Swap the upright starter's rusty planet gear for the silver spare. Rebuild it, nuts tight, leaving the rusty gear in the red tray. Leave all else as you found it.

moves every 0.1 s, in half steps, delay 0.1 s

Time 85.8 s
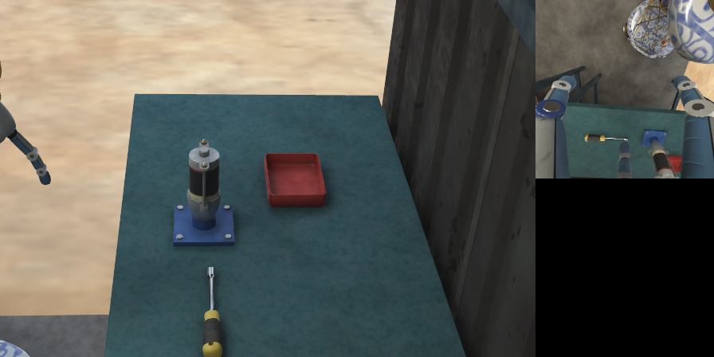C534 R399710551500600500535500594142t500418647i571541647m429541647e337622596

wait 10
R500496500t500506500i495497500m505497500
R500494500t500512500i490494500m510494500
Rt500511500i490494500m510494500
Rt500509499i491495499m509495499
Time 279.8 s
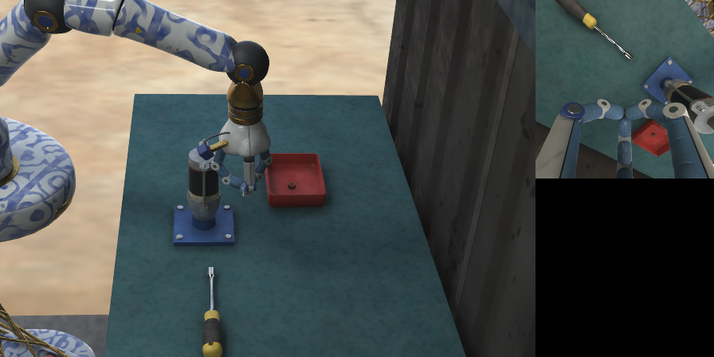C534 R502728577501600500476500597005t500489632i509505632m491505632e423646586

R436466561500470502500
R432486562500472502500
R438500559500476502500
R457512543502484502500
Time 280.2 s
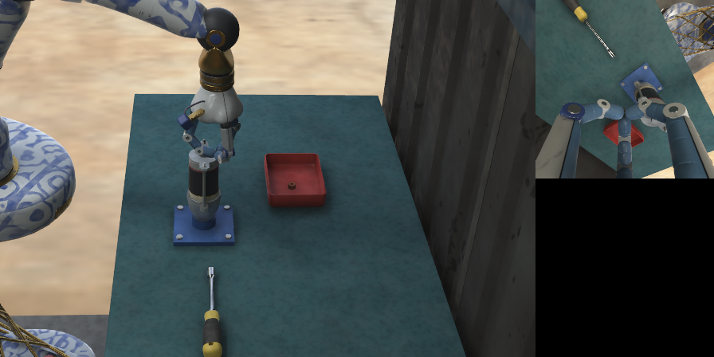C534 R488719591501600499453501589005t500489632i509505632m491505632e410635592

R477518521502492502500
R491514508
hold
hold
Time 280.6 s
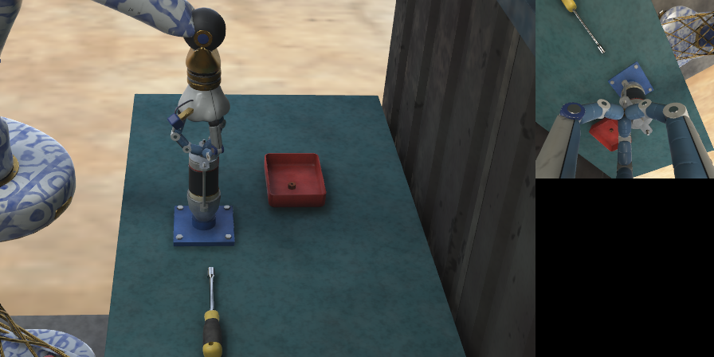C534 R483722595500600500449500586005t500489632i509505632m491505632e406632594

hold
R502508498
R502516498
R500518500500498500500
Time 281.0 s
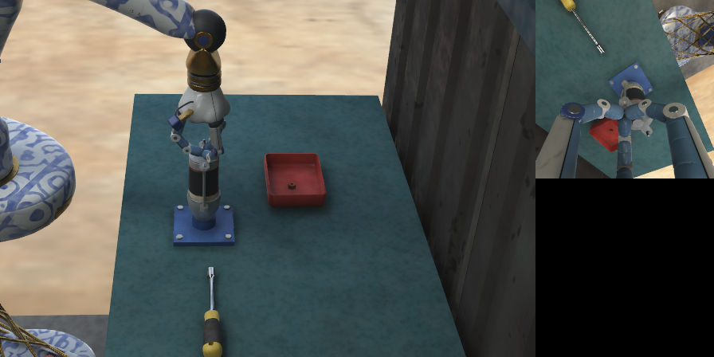C534 R483723595500600500449500586005t500489632i509505632m491505632e406632594

R500516500
R500510500
hold
hold
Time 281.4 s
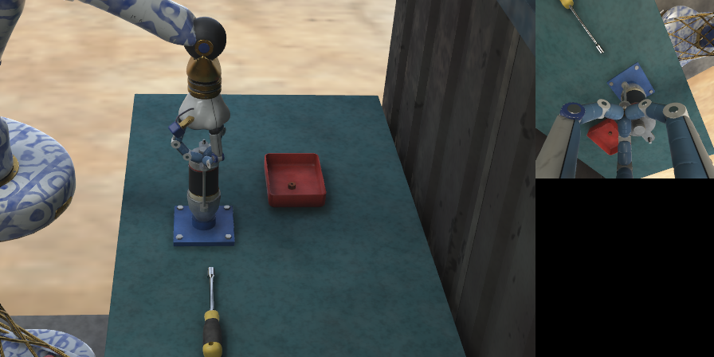C534 R483726595500600500448500585005t500489632i509505632m491505632e407633593

hold
R500502500
R498504502
R498506502
R500508500
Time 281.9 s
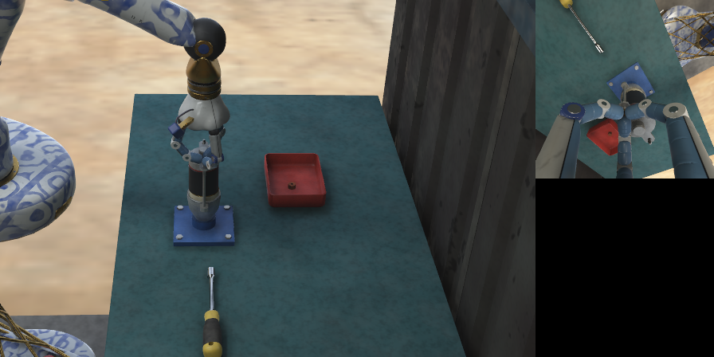C534 R483727595500600500448500585005t500489632i509505632m491505632e407633593

hold
hold
R500502500502546500500t500506496i493496495m507494495
R502504500504594501500t500507495i491495494m508493493
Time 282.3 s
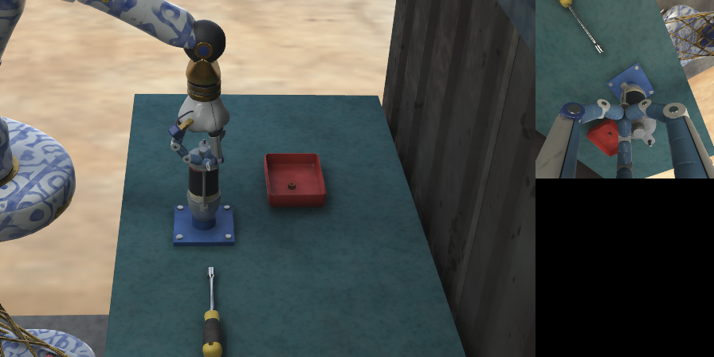C534 R483728595500600500452500588005t500489632i509505632m491505632e407633593

R502504498505610503500m509493493
R502504498507612505500i491494493
R502504498507612505500
R502504500505612507500
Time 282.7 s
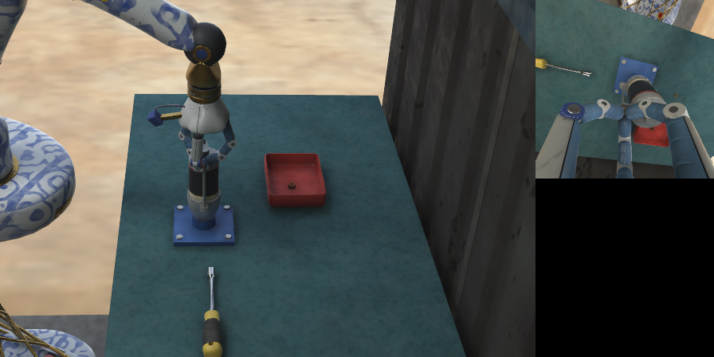C534 R483728595500600505530496595005t500489632i509505632m491505632e408633596

R502504500505614507500
R500504500506614509500
R500504498504612509500
R500504500504610511500
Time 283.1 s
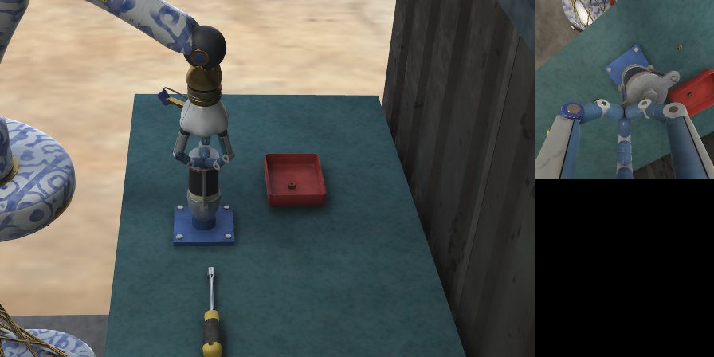C534 R483728595499600509591497541005t500489632i509505632m491505632e409633598

R500504500502610510500
R500504500500612510500
R500504500500612512500
R500504500500612512500
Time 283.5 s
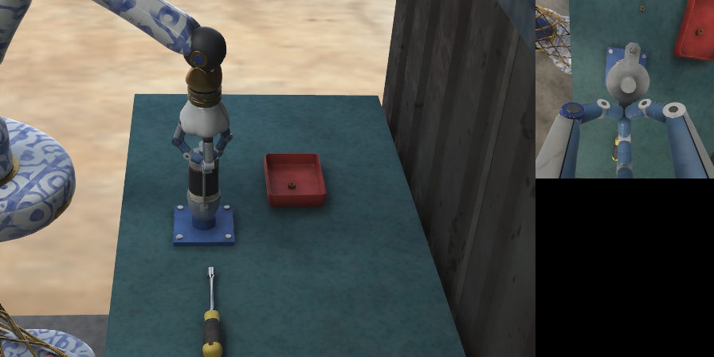C534 R483728595499600509595503470005t500489632i509504632m491505632e410633601

R498504502500612510500
R498504502500612510500
R500502502500612512500
R500502502500612512500
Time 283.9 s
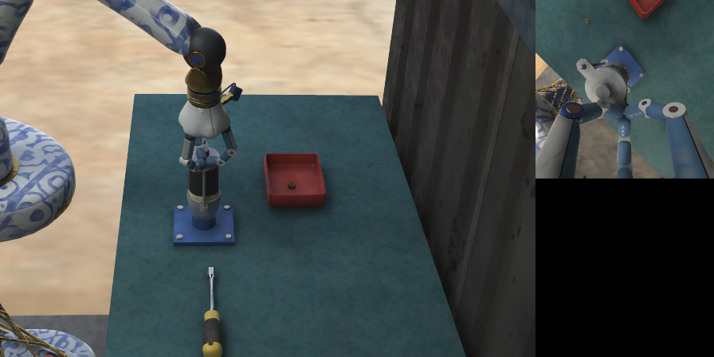C534 R483728595499600510532510406005t500489632i509504632m491505632e410633605

R500504502500612510500
R500504502500610510500
R501504504500612512500
R501504504500610512500
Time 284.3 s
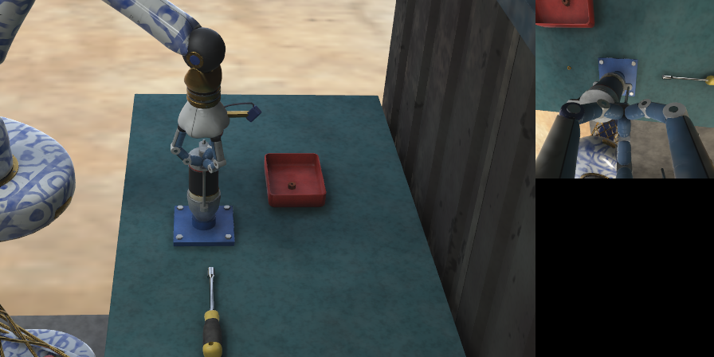C534 R483728595500599510452509413005t500489632i509504632m491505632e411633608

R501504504500612512500
R500504502498612513500
R500504502498610513500
R503504504500604512500
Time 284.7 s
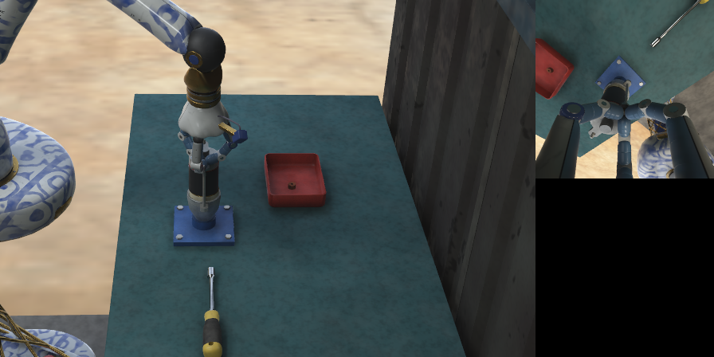C534 R483728595499600510403501477005t500489632i509505632m491505632e412633612

R502504502502566508500
hold
hold
Rt500508495i491495494m509493492
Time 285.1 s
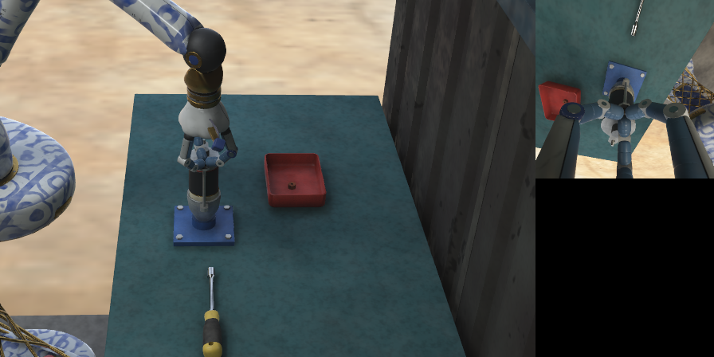C534 R483728595499599510401497516005t500490632i509505632m491505632e413634614

Rt500506496i493496496m507494494
Rt500502499i498498499m502498498
R502502502500492500500t500499500i501500500m499500500
R502502502499452494500t500498500i501501500m499501500
R500500502500410490500t500497500i502501500m498501500
R500498502500388488500i502501500m498502500
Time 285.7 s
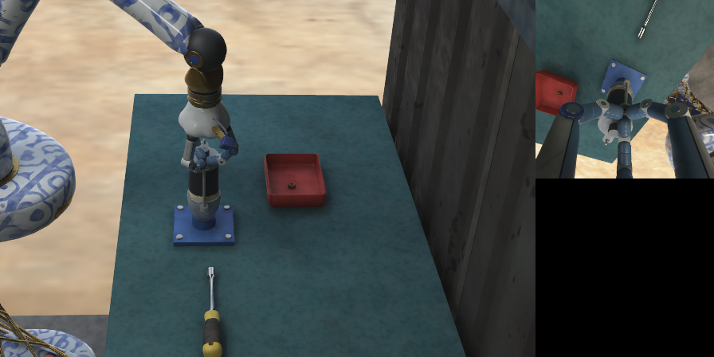C534 R483728595499600510400500492007t500488632i510506632m490505632e413634614

R502498500500384488500m498501500
R500500500500384490500i501500500
R500500498502384489500i501500500
R500498498502384487500m499501500
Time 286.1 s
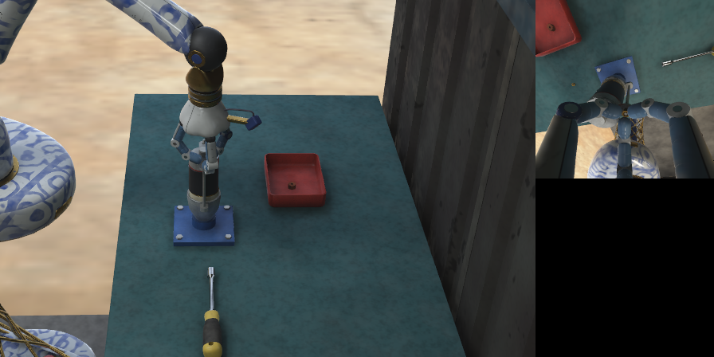C534 R483728595499600510442507419011t500487631i511507632m488506632e412633610

R500498500502384487500t500499501i501501500
R498500500500386488500
R500500500500386488500
R500500500502384489500
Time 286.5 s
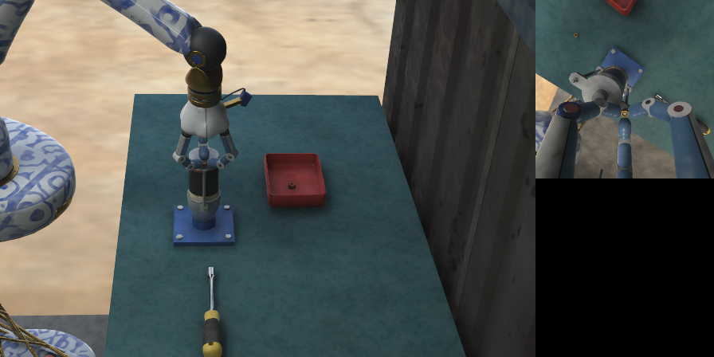C534 R483728595499600510515510402013t500486632i512507632m487507632e411633606

R500500500502382489500
R500500500502386487500
R500498500500384488500
R500498500500384488500
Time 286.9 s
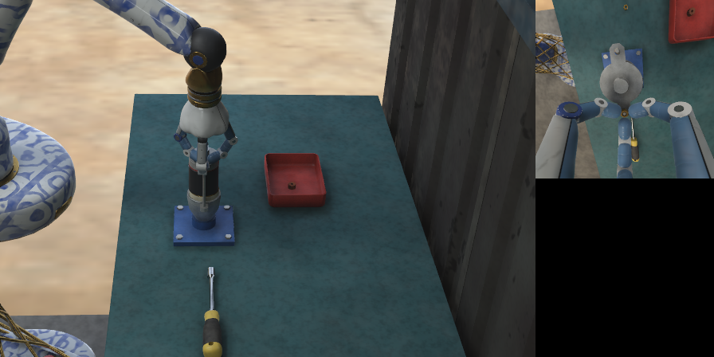C534 R483728595499599510591505458013t500486632i513507632m487507632e410633602

R500500500500384488500
R500500498500384490500
R500500500500384490500
R500500500502384489500
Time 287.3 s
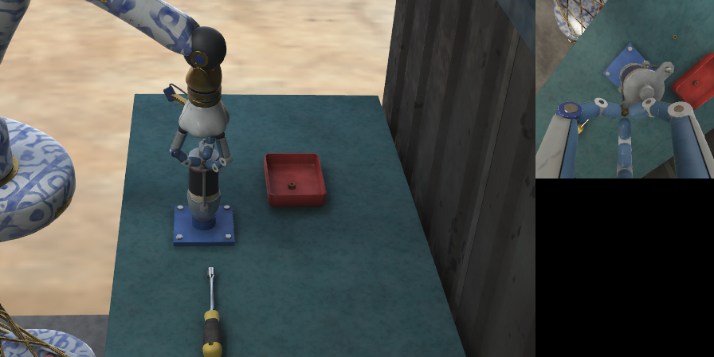C534 R483728595499600510590497543013t500486632i513507632m487507632e409633599

R500500500502384489500
R500500500500384488500
R500500500500386488500
R498500500502384487500
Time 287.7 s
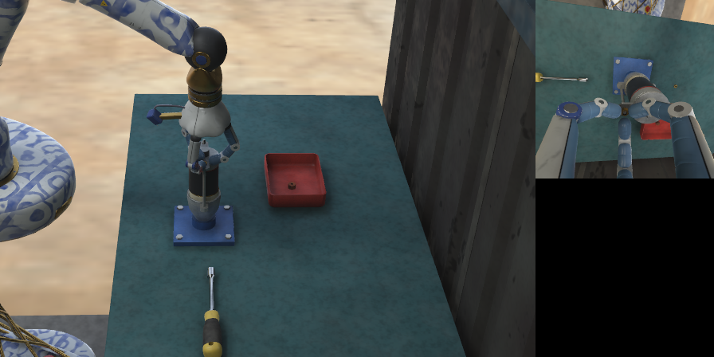C534 R483728595499600510524491597013t500486632i513507632m487507632e409634595

R500500500502384489500
R500502500500384488500
R500504500500384488500
R498502500500386490500
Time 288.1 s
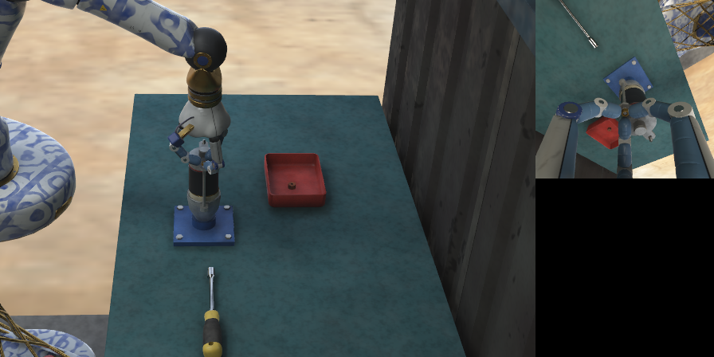C534 R483728595499599510450491586013t500486632i513507632m487507632e408634590

R500500498500392490500
R500500500500432492500
R500500500502476498500
hold
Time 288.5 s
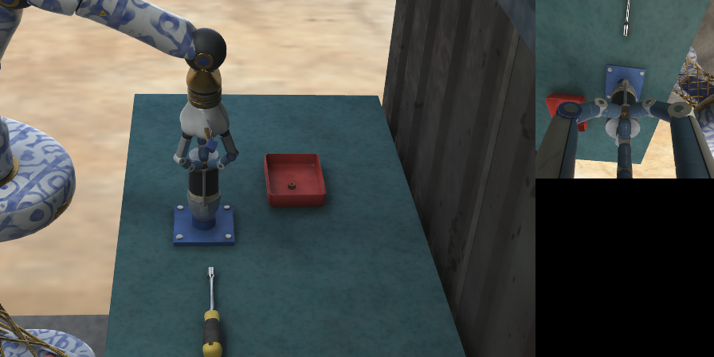C534 R483728595499600510405496530013t500486632i513507632m487507632e407636585

R500500500500500500500
hold
Rt500503500i498499500m502499500
R500500500500502500500t500505500i496498500m504498500
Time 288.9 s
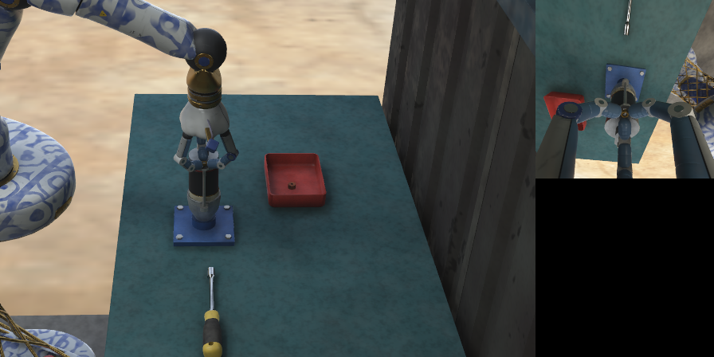C534 R483728595499599510405496530013t500486632i513507632m487507632e408636585

hold
R500498500500502500500t500504500i496497500m504498500
Rt500500499i500499500m500500501
R500500500500502500500t500503498i496498497m504498497
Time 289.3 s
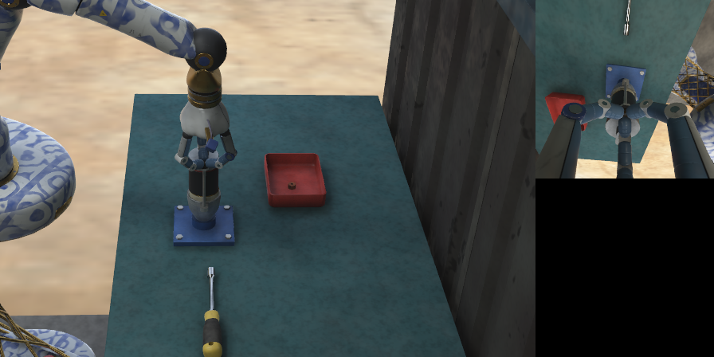C534 R483728595499599510405496531006t500490633i510506633m490506633e407636585

R500502500500510500500t500503497i495498496m504497496
R500502500499548504500t500504498m505497496
R500500500500588510500i495497497
R500500500500608512500i496497497
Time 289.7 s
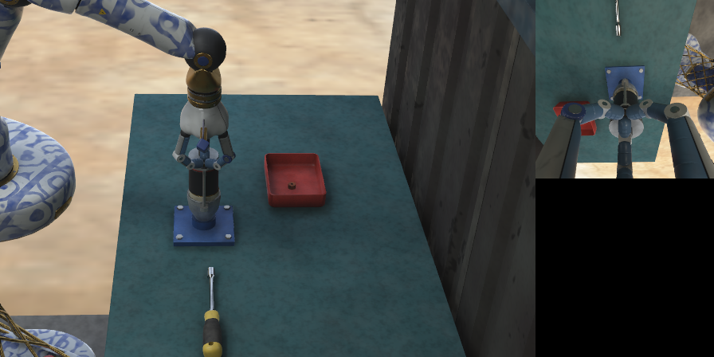C534 R483728595499600510416494554005t500490632i509506632m491505632e407635586

R500500500500614512500
R500500502498616513500i495496496m505497497
R500502502498616513500t500504497i494496495m506497496
R500502502500616510500
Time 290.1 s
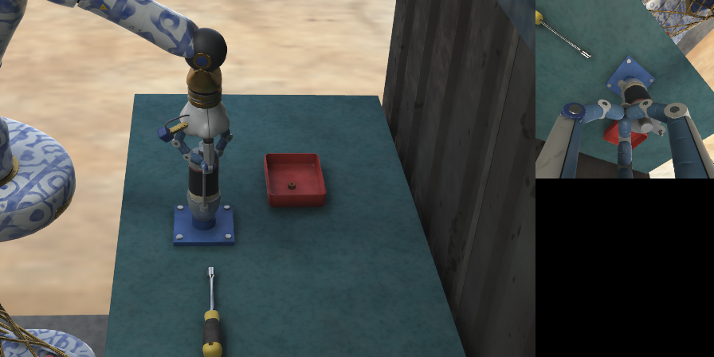C534 R483728595499599510486490598005t500490632i509506632m491505632e408634591

R500500500500618512500t500506496i492495494m507496495
R500500500500616512500
R500502502498616513500t500507496i491495494m509496495
R500502502498616513500t500508495i490494493m509495494
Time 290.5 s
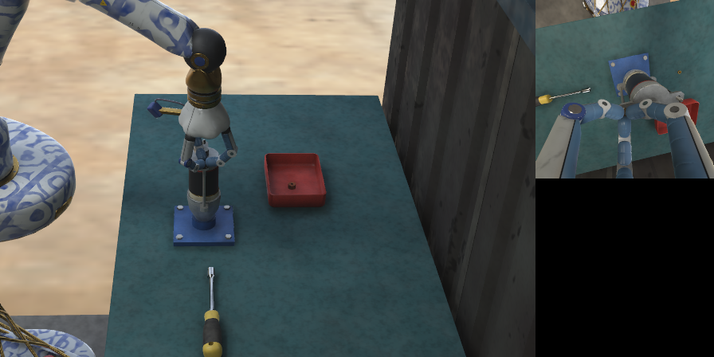C534 R483728595499599511559492580005t500490632i509505632m491505632e409633596

R500502502500616512500
R500502502500616512500
R500502502500616512500
R500502502500616512500
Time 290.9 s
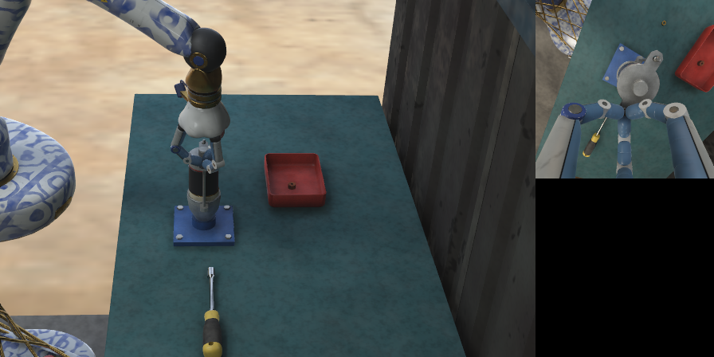C534 R483728595499599510600502495005t500490633i509505632m491505632e410633600

R500502502500616512500
R500502502498614513500
R500502502498614513500
R500502502500614512500
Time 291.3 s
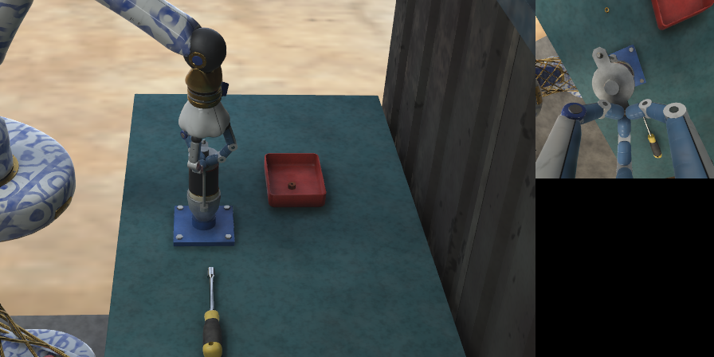C534 R483728595499599510560509420004t500490633i509505632m491505632e410633604

R500502500500616512500
R500502500500616512500t500508494i490494492m510495493
R500502502498616513500
R500502502498616513500
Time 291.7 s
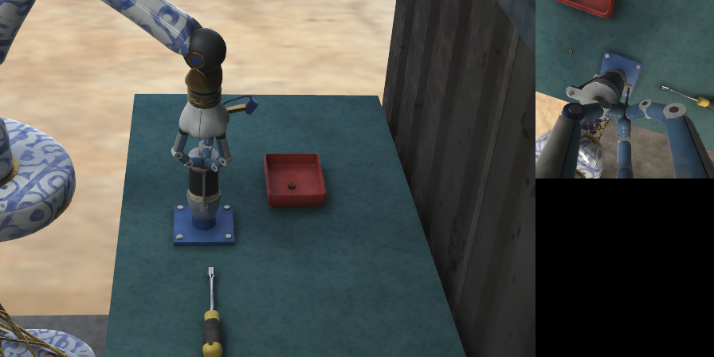C534 R483728595499599511487510401004t500490633i509505632m490505632e411633607

R500502502500616512500
R500502502500614512500
R500502502501614514500
R500502502499616515500
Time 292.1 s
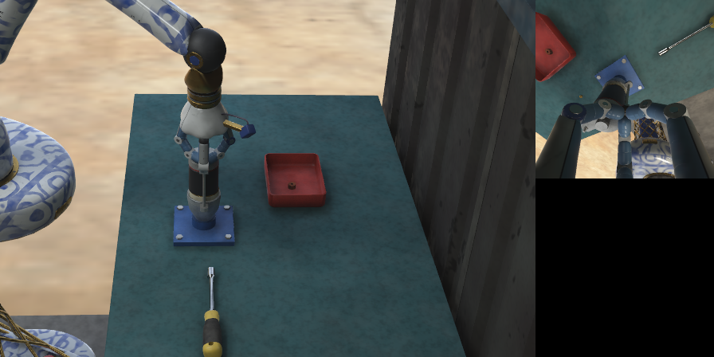C534 R483728595499599511410504456004t500491633i509506632m491505633e412633611

R500502502498608513500
R498502502499568506500
R498502502500524502500
hold
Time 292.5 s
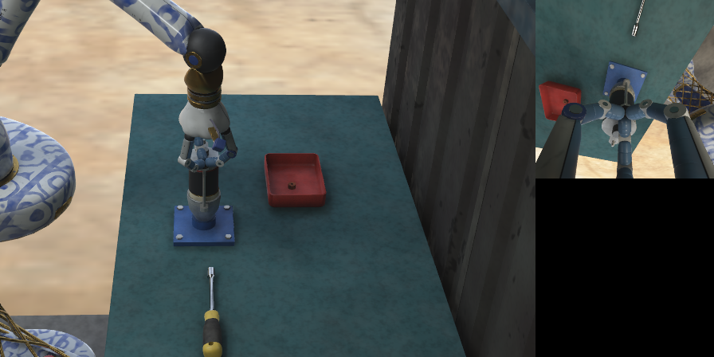C534 R483728595500599510402498517004t500491632i509506632m491505633e413634615

hold
Rt500504497i495496496m506497496
R500502502500490500500t500499500i499500500m501500500
R500500502499452496500i501501500m499501500
R500498502500412492500t500498500i502501500m498501500
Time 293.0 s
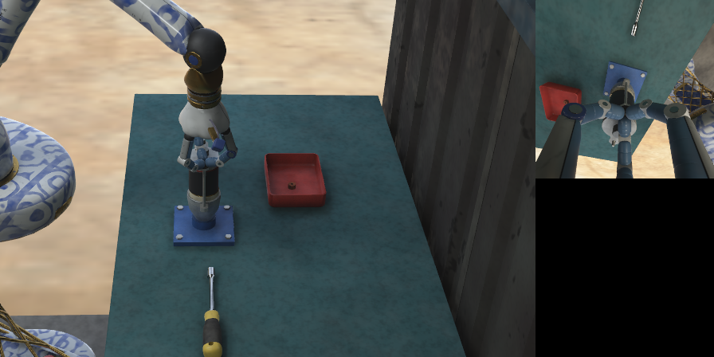C534 R483728595499599510401498516005t500490632i509506632m491505633e413634615

R500498500502392489500t500497500i502501500m497502500
R500500500502390487500t500497500i502501500m497502500
R500500500500392488500t500497500m498501500
R498500498500390488500i501500500
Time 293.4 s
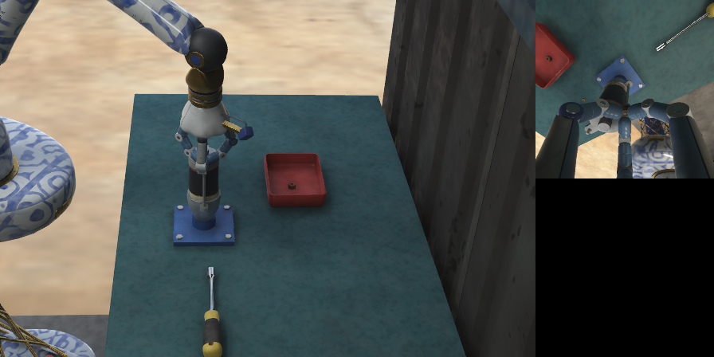C534 R483728595499599511416505446010t500487632i511507633m488507633e412633611

R500500498502390487500
R500498500502392487500
R500498500500390488500
R500500500500390488500
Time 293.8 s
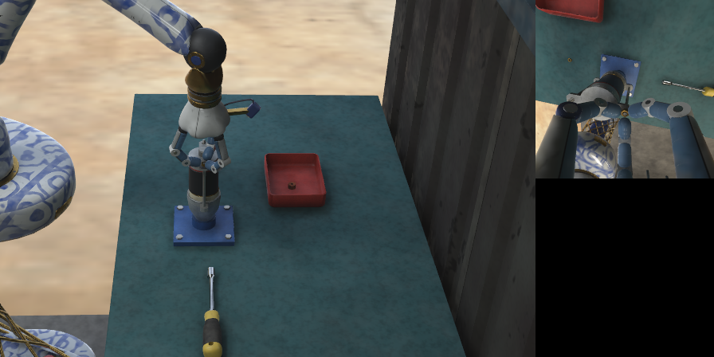C534 R483728595499599511483510402013t500486632i512507633m487507633e411633607

R500500500502392489500
R500500500502392489500
R500500498500390488500
R500498500500390488500
